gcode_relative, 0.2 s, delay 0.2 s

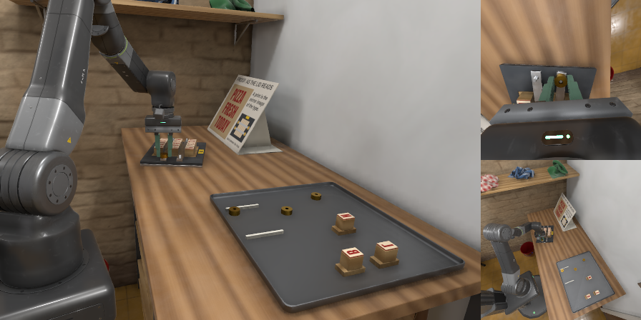R 429 340 41, 0 0 -100, -93 36 0, 25. Base. Camera 78 -677 365, 51 80 -31, 85 -52 5

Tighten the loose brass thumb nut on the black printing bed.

G91 G1 X0.0 Y0.0 Z0.0 A0.0 B0.0 C-25.3 S0.3
